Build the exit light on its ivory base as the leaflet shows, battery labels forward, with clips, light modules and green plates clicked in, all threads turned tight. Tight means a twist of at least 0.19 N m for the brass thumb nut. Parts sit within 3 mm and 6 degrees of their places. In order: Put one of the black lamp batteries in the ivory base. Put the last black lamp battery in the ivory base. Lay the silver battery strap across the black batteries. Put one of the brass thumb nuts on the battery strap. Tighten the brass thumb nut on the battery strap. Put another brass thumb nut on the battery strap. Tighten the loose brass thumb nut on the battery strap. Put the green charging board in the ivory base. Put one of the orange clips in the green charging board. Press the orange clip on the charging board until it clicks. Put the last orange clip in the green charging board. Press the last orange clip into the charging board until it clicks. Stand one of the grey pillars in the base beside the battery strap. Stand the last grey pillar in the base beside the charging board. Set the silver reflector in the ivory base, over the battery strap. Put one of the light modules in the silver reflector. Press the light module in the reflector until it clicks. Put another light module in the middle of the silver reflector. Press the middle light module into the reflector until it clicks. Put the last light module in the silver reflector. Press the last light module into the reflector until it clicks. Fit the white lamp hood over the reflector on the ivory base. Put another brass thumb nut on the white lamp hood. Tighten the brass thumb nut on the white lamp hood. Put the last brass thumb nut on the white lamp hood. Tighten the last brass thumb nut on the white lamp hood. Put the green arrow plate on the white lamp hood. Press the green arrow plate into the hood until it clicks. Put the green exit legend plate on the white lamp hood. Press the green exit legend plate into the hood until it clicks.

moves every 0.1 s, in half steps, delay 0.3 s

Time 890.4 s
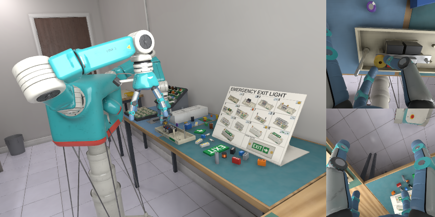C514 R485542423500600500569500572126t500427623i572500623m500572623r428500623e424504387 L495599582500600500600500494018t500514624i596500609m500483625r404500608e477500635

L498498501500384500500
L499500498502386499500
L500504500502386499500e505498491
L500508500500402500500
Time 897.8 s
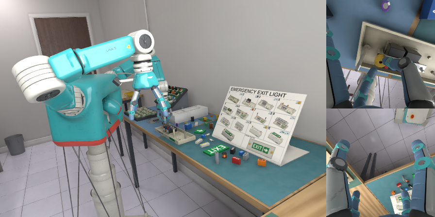C514 R485542423500600500569500572126t500427623i572500623m500572623r428500623e424504387 L495599582500600500600500510017t500513623i596500609m500482625r404500609e477498634

L500504500500386500500
L498506501502390499500
L498506501502454499500
L498506501500544500500
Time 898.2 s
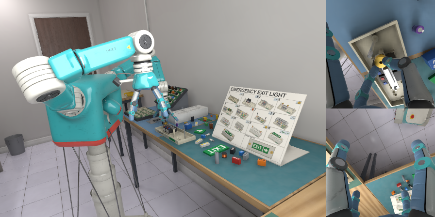C514 R485542423500600500569500572126t500427623i572500623m500572623r428500623e424505387 L495600582500600500557500582013t500513623i596500609m500487624r404500609e477499634

L499506503500600500500
L497506504500614500500m500498501
L497506504501616502500e504506498
L497504504501618502500m500497502
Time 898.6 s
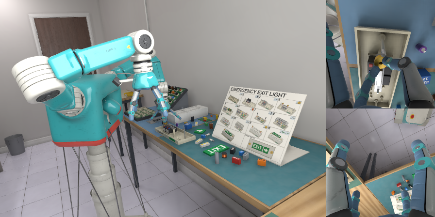C514 R485542423500600500569500572126t500427623i572500623m500572623r428500623e424505387 L495601581500600500531500595011t500513623i596500609m500489622r404500609e478500634

L499504503500620500500
L499504503500618500500m500497502e503506501
L500502504500618500500
L500500504500614500500m500496502e500500500
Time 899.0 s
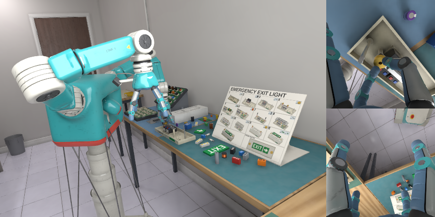C514 R485542423500600500569500572126t500427623i572500623m500572623r428500623e424505387 L495601581500600500596500529011t500513623i596500609m500489622r404500609e478502636

L500494504500550500500m500496502
L499488503502456499500
L498488501502402499500m500498501
L497494499500388500500m500501500e498490496
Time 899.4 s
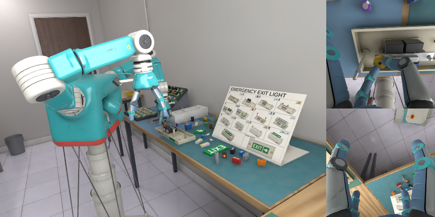C514 R485542423500600500569500572126t500427623i572500623m500572623r428500623e424504387 L495601581500600499590500456011t500513623i596500609m500488622r404500609e478502636

L499498498500386500500m500502499
L500498500502384499500
L500498500502384499500
L498500501500384500500e502496495
